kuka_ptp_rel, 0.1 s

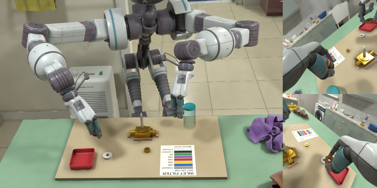R joints -20 122 54 83 119 -47 4, 870 -396 130, -5 22 -97, 97 25 1, 16, tips 22 32 153, 23 83 155, 9 55 79. L joints 134 27 -83 88 74 -71 40, 867 -43 157, 0 0 -100, -91 42 0, 29, tips 21 -33 153, 33 -81 154, 9 -84 154. Torso joints 273. Camera 2145 -396 1103, -83 13 -54, 20 98 -8

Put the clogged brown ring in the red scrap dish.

R: PTP_REL {A1 -2.04, A2 0.01, A3 1.36, A4 -3.20, A5 2.35, A6 -1.24, A7 -5.43}
R: GRIP(1.1)
L: PTP_REL {A1 0.51, A2 0.02, A3 -0.26, A4 -0.30, A5 -1.40, A6 -1.60, A7 3.61}
L: GRIP(14.5)
